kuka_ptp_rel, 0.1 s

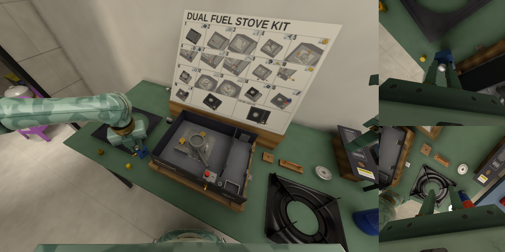R joints 76 93 -54 125 143 -126 57, 335 -426 257, 0 -1 -100, 34 -94 1, 32. L joints 94 49 -102 117 108 -92 116, 424 204 94, 0 0 -100, 33 -94 0, 21. Torso joints 314. Base. Head 0 50. Camera 153 0 545, 64 0 -76, 0 -100 0

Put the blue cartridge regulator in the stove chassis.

L: GRIP(0.0)
